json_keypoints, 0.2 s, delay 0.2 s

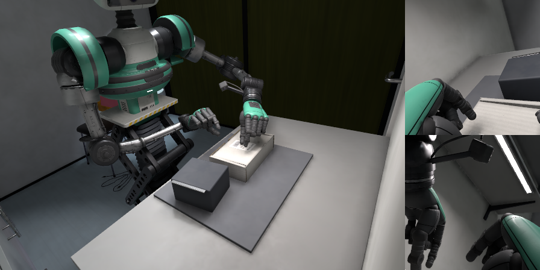R 372 11 971, 91 -32 -27, 25 -12 96, 4, tips 15 33 124, 15 61 125, 7 44 74, -10 40 66, -21 39 60. L 470 18 948, 3 -49 -87, -67 64 -38, 22, tips 14 -21 124, 15 -71 125, 7 -44 74, -10 -40 66, -22 -39 60. Base. Camera 794 -521 1321, -60 65 -47, 77 63 -11
{"right": {"points": [263.3, 50.1, 1003.8, 368.9, 12.6, 959.1, 375.0, 9.7, 982.7], "thumb": [15.5, 32.6, 124.5], "index": [15.5, 60.6, 125.3], "middle": [6.6, 43.5, 74.3], "ring": [-10.0, 40.2, 66.2], "little": [-21.2, 38.7, 60.0]}, "left": {"points": [466.6, 76.5, 1052.9, 455.7, 31.5, 940.2, 483.6, 4.7, 956.0], "thumb": [14.1, -20.8, 124.4], "index": [15.1, -71.3, 125.1], "middle": [6.6, -43.7, 74.4], "ring": [-10.1, -39.9, 65.9], "little": [-21.5, -38.8, 59.8]}, "base": [0.0, 0.0, 0.000]}

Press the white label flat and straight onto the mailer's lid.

{"right": {"points": [257.8, 42.9, 1004.4, 363.3, 5.0, 959.9, 369.4, 2.2, 983.4], "thumb": [15.3, 31.8, 124.1], "index": [15.7, 60.5, 125.3], "middle": [6.6, 43.6, 74.0], "ring": [-10.1, 40.3, 66.2], "little": [-20.9, 38.6, 60.0]}, "left": {"points": [468.3, 76.0, 1045.8, 457.7, 30.3, 933.6, 484.1, 4.9, 948.4], "thumb": [15.3, -23.5, 123.9], "index": [14.8, -71.1, 125.1], "middle": [6.5, -43.9, 74.3], "little": [-21.3, -38.8, 59.8]}, "base": [0.1, -0.1, 0.000]}
